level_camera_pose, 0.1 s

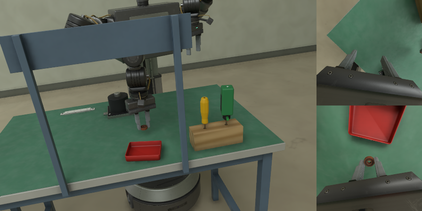R -113 509 961, 0 100 0, -93 0 -37, 29. L 139 293 1266, 0 100 0, -65 0 -76, 72. Base. Camera 575, -4 41 91, 99 10 0
R472627490500600500407500463029 L535573566500600500435500424072 B500500500

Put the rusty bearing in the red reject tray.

R472626479500600500407500463019
